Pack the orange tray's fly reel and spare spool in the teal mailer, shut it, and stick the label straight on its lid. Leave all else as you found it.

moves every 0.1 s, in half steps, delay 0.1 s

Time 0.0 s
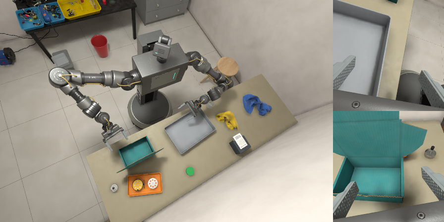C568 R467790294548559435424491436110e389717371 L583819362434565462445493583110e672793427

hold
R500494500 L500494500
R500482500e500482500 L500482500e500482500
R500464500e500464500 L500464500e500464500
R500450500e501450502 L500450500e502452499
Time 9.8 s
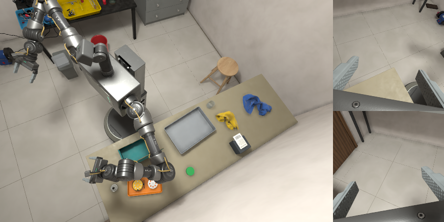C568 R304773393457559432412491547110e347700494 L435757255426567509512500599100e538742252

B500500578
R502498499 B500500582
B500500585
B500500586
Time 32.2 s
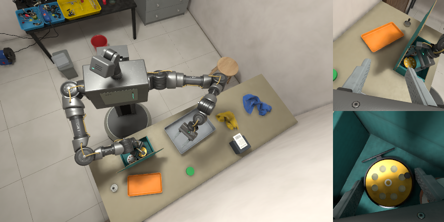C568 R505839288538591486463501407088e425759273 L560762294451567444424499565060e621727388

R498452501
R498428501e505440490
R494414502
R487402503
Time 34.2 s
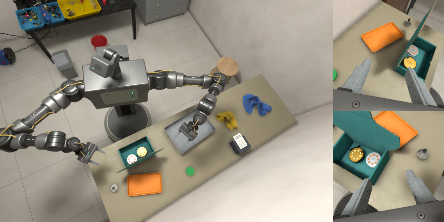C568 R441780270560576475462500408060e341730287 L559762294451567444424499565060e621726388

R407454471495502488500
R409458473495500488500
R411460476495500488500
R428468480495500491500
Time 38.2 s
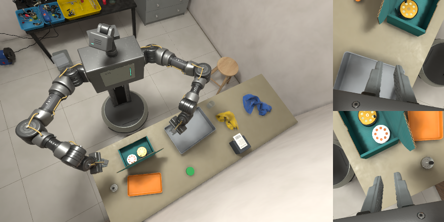C568 R451783262529596504528495404020e376715295 L553782313480596479437505578020e589709390

R545532430491472536500e699478509 L473540410524524472500
R536524443493476529500 L479530429517520477500
R526514460494484521500 L484520448513514484500
R513506478496492511500 L494508474506506492500
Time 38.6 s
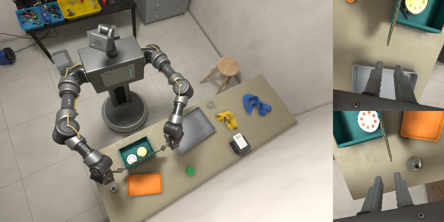C568 R459790249507600503545500411020e414710297 L548790296494600497451500587020e558709362

L498500491502502496500
R500500500
hold
hold
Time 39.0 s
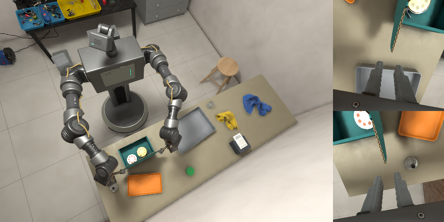C568 R461790247503600502547500412020e424712298 L548790294497600499452500588020e549711357

hold
R515508508 L484510493
R530516517 L467518483
R541524523 L455524478
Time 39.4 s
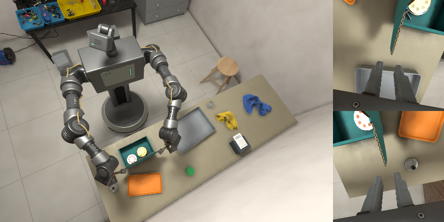C568 R463791248503600502547500412020e424712298 L545791293497600499452500588020e549711357

R542526522498500501497 L455524475500500500497
R539524522 L458522478
R534518518500500500500 L466518482
R520510512500500500497 L481510490497500500497
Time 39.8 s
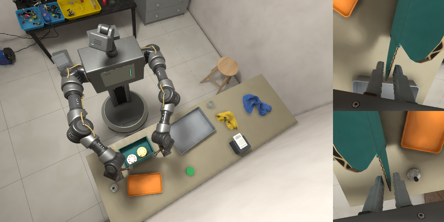C568 R471796252503600501547500412017e428715299 L537796288497600499452499588017e539716352

L492504497
R500500500500500500497 L500500500500500500497
hold
R500500500500500500497 L500500500500500500497
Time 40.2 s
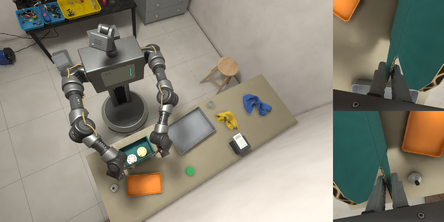C568 R472797254503600501547500412011e430716300 L535797287497600498452500588011e537717351

hold
R500498500500500500497 L501498502500500500497
hold
hold
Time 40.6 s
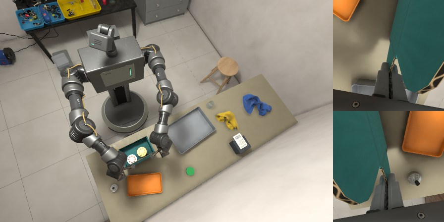C568 R473797253502600501547500412002e430716300 L535797287497600498452500588002e537718351

R497498505499510498500 L498498504497492500500
R493498511497520497500 L496498511496482498500
R492498515495530494500 L493498516493470498500
R490498519494538492500 L490498519493462498500
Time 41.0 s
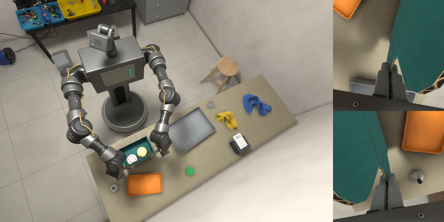C568 R472797255504600500539498408002e427715299 L534797288498600496445502584002e540717352

R491498521494542492500 L489500518492458499500e540488516
R491500521494544492500 L487502519492456499500e536486517
R494502521495546491500 L486502517492454499500e531492515
R494502521495546491500e458494494 L486502517491456502500e528500511
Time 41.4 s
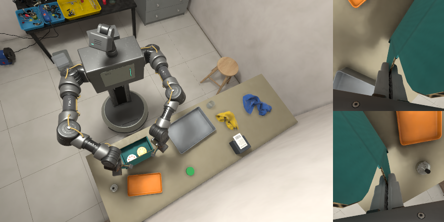C568 R470797259507600493511492401002e416715295 L532797292502599490424508564002e548714356

R497502521495544491500e465492496 L485502516491456502500e522500510
R497502521495544491500 L485504516491456502500e512492508
R500504521497544490500 L483504514490456503500e511494507
R500504521497544490500 L483504511490456503500
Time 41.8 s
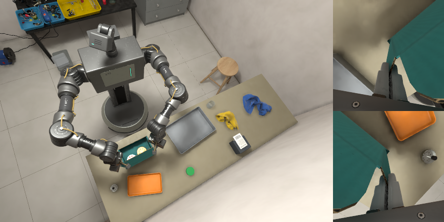C568 R470798263510599487479489403002e409714294 L529798295506599484408511537002e552714358

R501504520497544490500 L482504510490456503500
R503504519498544488500 L484504509491456505500e497494500
R504504517498544488500e493494501 L482506507492456506500e493494498
R506502516499544490500e500488503 L481504506492456506500e492500497
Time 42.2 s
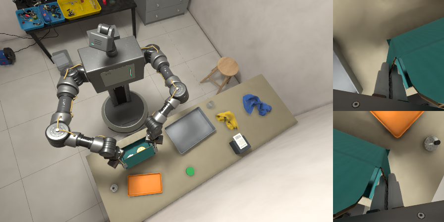C568 R470799267513597482450490414002e405717293 L526799296509597479401511506002e553713358

R506502516498544488500e498496501 L481504506490456506500e496508495
R509504516498542488500 L483504504490458506500e492500497
R507506518495542485500 L483508504487458506500e486492496
R507508518494542484500 L481508506484460506500
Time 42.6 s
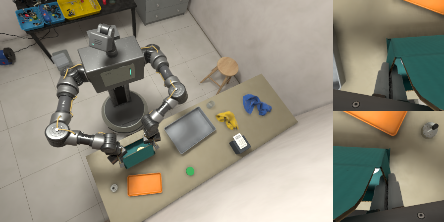C568 R472800270514596476426494433002e404716293 L522800297512596475403506475002e552714357

R504510520490540479500 L480510507480462504500
R503512521487536479500 L479514510476464502500
R501518523481528477500 L482520516469472498500
R497524524472520476500 L482526518464480491500e470506486
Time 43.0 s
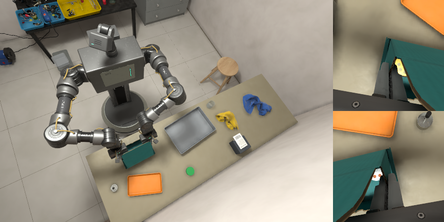C568 R472802274519591464411501455002e402719292 L518802299519591464413499450002e550714356

R492530525466510476500 L484532521461490486500e450498482
R490532522465502480500 L487534522463496484500e439506478
R490528516471498485500 L490530516471502485500e435510479
R493522511478498490500 L495524512478502487500e438508482
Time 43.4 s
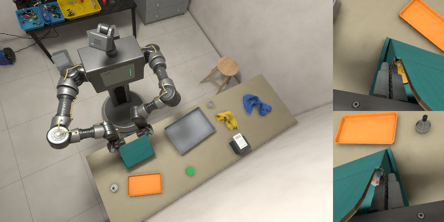C568 R470808279530576443409506460002e401726291 L515808303531576443416494446002e541715353

R500512506488498495500 Le461500491
R500504503 L500506503497502497500
hold
hold
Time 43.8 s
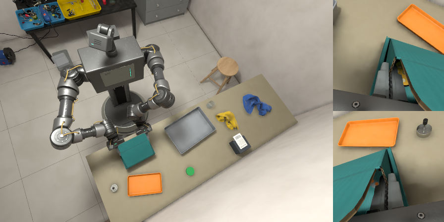C568 R470810280534570437409507459002e402731291 L515810304534570437415494448002e532716350

R503500500501500502513
hold
R501500502
hold
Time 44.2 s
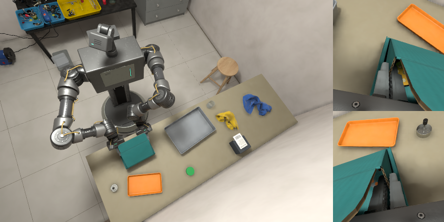C568 R470810280534570437409506459014e403731291 L515810304534570437415494448002e532716350

R500498503
R493490516e517470504
R479480531e528446508
R459474529e506442508
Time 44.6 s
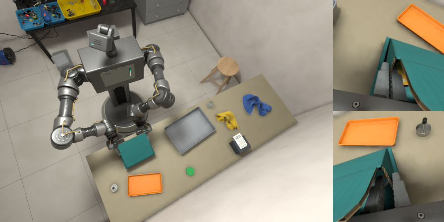C568 R469809282534570438409507458015e404729291 L515810304534570437415494448002e532716350

R440476519503500500509e465448506
R437484503519502492500e381478502
R449488496535502483500e318510508
R469488492548500473500e305534521
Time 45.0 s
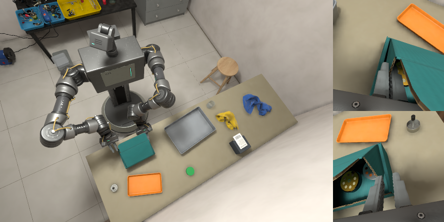C568 R458804285535574443409513460023e396719292 L515810304534570437415494448002e532716350

R485486495555500469500
R496484495557500468500
R499482496557498468500
R499482496557498468500
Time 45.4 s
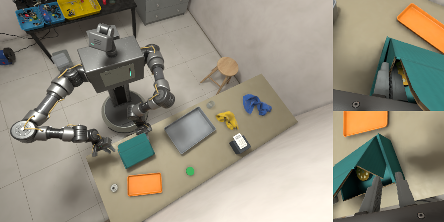C568 R455802284551581473415544472024e363725297 L514810304534570437415494448002e532716350

R498480494558500466500
R499480498559502468500
R503478500558500469500
R508476501557500468500
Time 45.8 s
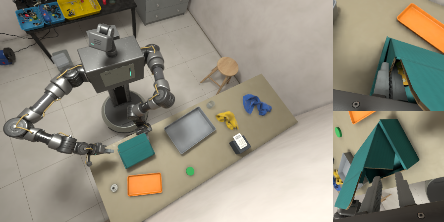C568 R454798283569573504428569496024e350731302 L514810304534570438415495448002e532716350

R510476502557500468500
R512476505557500468500e500536497
R515476505558500469500
R518474506558500469500
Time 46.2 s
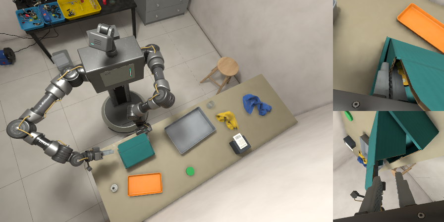C568 R456793284583548529444579526024e349739303 L514810304534570438415495448002e532716350

R520472504555500469500
R522474505555502469500
R526476506552502472500
R540484516536500480500
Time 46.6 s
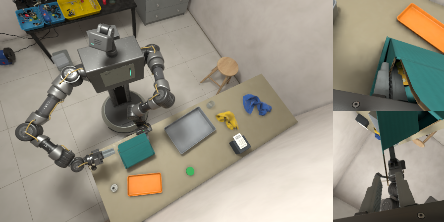C568 R460788284590516542461572557024e351751303 L514810304534570438415495448002e532716350

R551494523516500491496
R553498526505500496500
R544502521
R526502512500500500496
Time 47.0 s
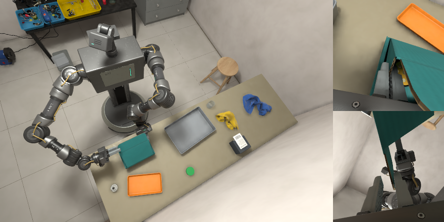C568 R470786289590505543465567565020e356760302 L515810304534570438415495448002e532716350

hold
R500498500500500500496
R500500500
R500500500500500500497
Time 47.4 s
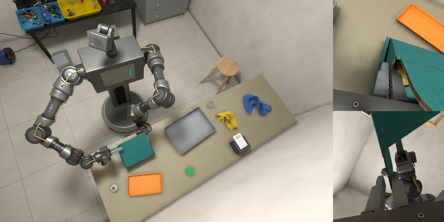C568 R472786290590505543465567565012e358760302 L514810304534570438415495448002e532716350

hold
R500500500500500500497
hold
R502498499500500500497
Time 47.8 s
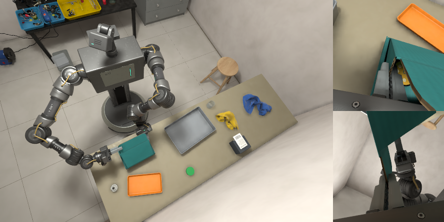C568 R472787290590505543465567565003e358761302 L515810304534570438415495448002e532716350

L500502500498500501513
R502498499
R502498499499502498506
hold
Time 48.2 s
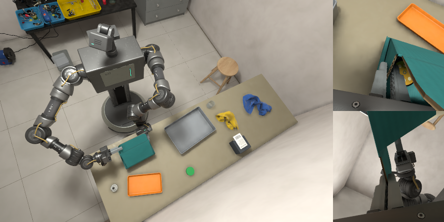C568 R472786289590505543465567565002e358760302 L515810304534570438415494448014e532716350

L498496504
L493488519
L490480535
L500476550e472454508
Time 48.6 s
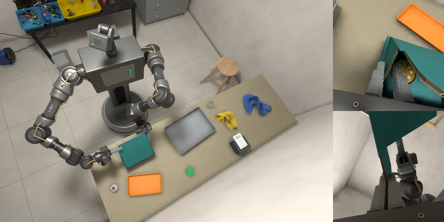C568 R472786289590505543465567565002e358760302 L514809306533570437415494448015e531715350

L520478551503502503496e497448515
L542482525507510515500
L552488490511518528497
L553490455513526536500
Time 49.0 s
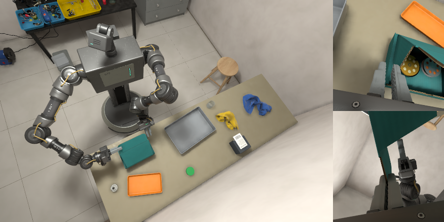C568 R471786290590505543465568565002e358760302 L518804313526574438413490451007e535707353

L545492435514530541497
R501502502 L533498419512534545500e652558586
L523510412512536545500e596566557
R495510507496500498500 L515526406510536546500e547574521
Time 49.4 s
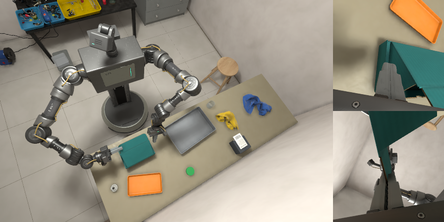C568 R472786290590505543465567565002e357760302 L526804301492582444411469467000e572713370

R493518514489500493500 L507538407512536545500e511586491
R490530522481500490500 L501546412511532541500e480590467
R487538524474500488500 L497550419510528539500e451592452
R485546529470500486500 L493554433509524532500
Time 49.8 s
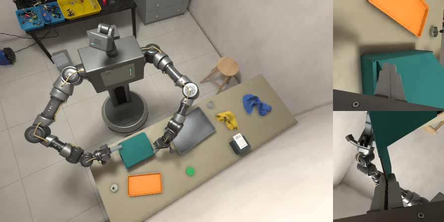C568 R470790293591504542469575558002e356761303 L527812283456579458418445483000e576729370

R484550527467500483500 L488552449505520525500
R485552526464500483500 L481546472503512516500
R487554524463500481500e500514506 L478544495
R490548519459500480500 L477538507
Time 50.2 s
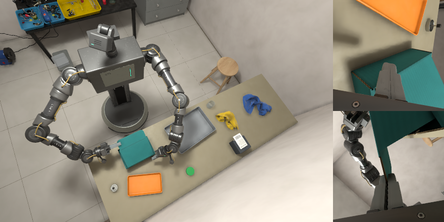C568 R467799299591503542479590538002e353765305 L524822274439572467426433490000e563745360

R493542514458500478500 L479534510
R497526505456500477500 L484522506
R500514500455500478500
R505500493455500478500
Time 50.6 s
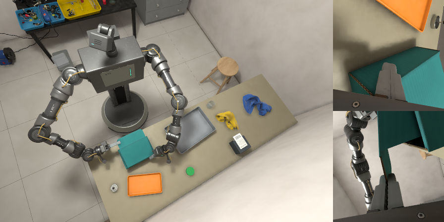C568 R466807301591501541495599511002e354768306 L520828276439572467426433490000e562749360

R507496489456502477500
R508494485455502475500
R510494484454502476500
R510494481454502476500
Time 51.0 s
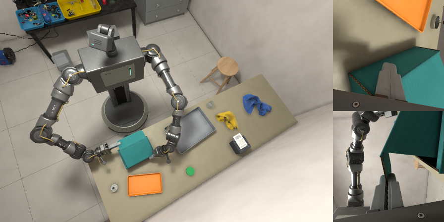C568 R467807299591498542511597480002e356768305 L520828276439572467426433490000e562749360

R512496480456502477500
R513498478456502477500
R513498478456502477500
R513500478456502477500
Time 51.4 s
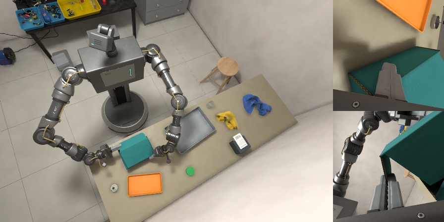C568 R469806295590496543526584452002e360769303 L520828276439572467426433490000e562749360

R513500478456502477500
R512500480462502480500
R510498484470502483500
R506498492482502491500
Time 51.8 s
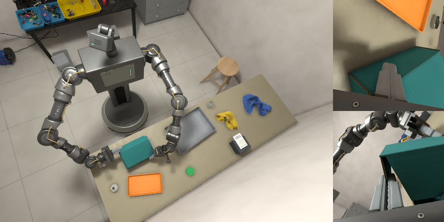C568 R471806290590495544537562431002e365770302 L520828276439572467426433490000e562749360

R505498496492502497500
hold
hold
R501492502512502505500
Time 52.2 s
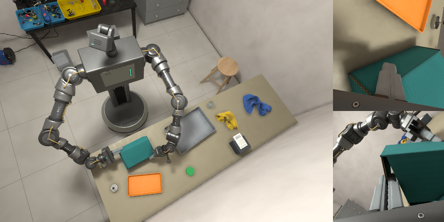C568 R472806290590495544539558428002e367770301 L521828276439572467426433490000e562749360

R498484504529502515500
R498478507544502523500
R497476508552500527524e479482503
R497472505556500529500e480480501
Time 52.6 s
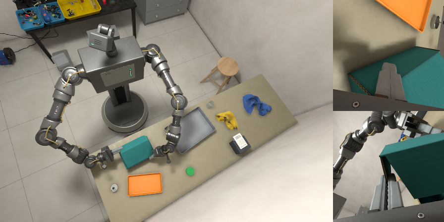C568 R471803291591496542530577443002e364769302 L520828276439572467426433490000e562749360

R498472504557500530500e479480503
R498472504557500530500e481484503
R497472500556500529500
R485474495548500525500
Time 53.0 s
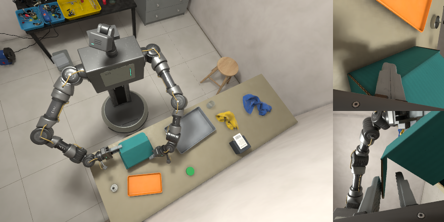C568 R471797291591499541511597480026e360765302 L520828276439572467426433490000e561749360

R474476491538500523500
R464476486514502517500
R467472489490500513496
R494458500470500517500
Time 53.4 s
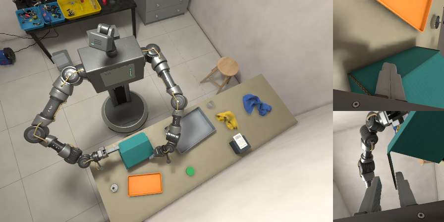C568 R466792289591504540496600499026e355760303 L520828276439572467426433490000e561749360

R526444515457500524496
R544444523451500526500 L501500502
R542454522451500526496
R539470522451500526500
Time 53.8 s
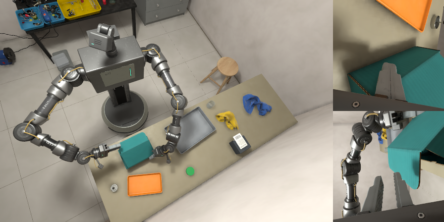C568 R470782292589529535481594470016e353744301 L520828276439572467426433490000e561749360

R541484520448502526496
R541498520450502527500e548430483
R541502517451500526497
R541504517451500526500
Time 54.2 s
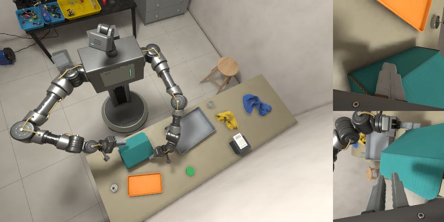C568 R479779296581555519465572440007e360730298 L520828276439572467426433490000e561749360

R538506517451502526497
R538504517453502525500
R540502516453502525500
R540500516451502526500
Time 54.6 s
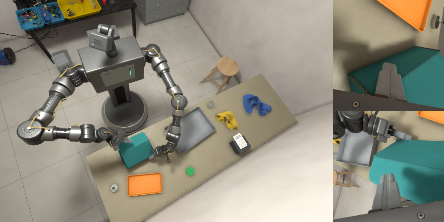C568 R487780300570571497455541421000e375718295 L520828276439572467426433490000e562749360

R539500514451500526500e629420513
R533498514458500522500
R526498512467502517500
R512500505482502510500
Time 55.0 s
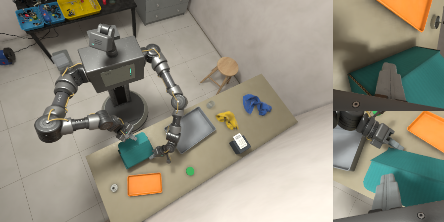C568 R494780302558577473451506413000e400703297 L520828276439572467426433490000e562749360

hold
R499500498
R497500500500500500500
R500502503
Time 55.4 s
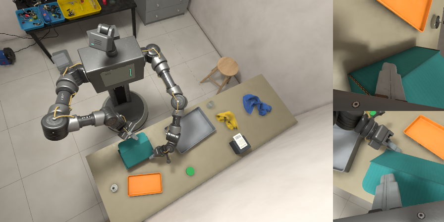C568 R495780303556577468450500413000e407699299 L520828276439572467426433490000e562749360

R497518508
R492538515500498500500
R486554517
R486558517500498500500
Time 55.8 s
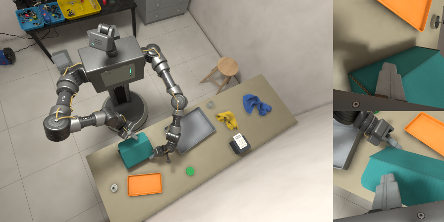C568 R494785305556577468451500413000e408702298 L520828276439572467426433490000e562749360

R490556516500498500500
R495552512
R497550508e507540489
R498548504e508540491
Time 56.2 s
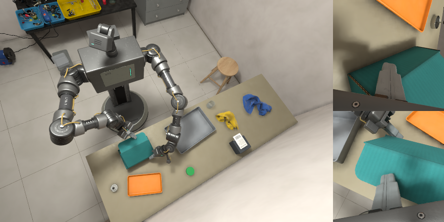C568 R492797307556577469452500413000e410711295 L520828276439572467426433490000e562749360

R500548497e502544490
R503548492e497546490
R508546485e495546491
R512544480e494546492
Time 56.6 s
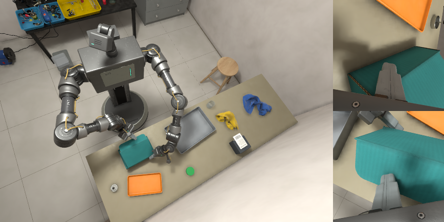C568 R492806307556577469452500412000e411720293 L520828276439572467426433490000e562749360

R509544482e495544494
R505544488e496542495
R502542499e500540497
R497536505e500536497
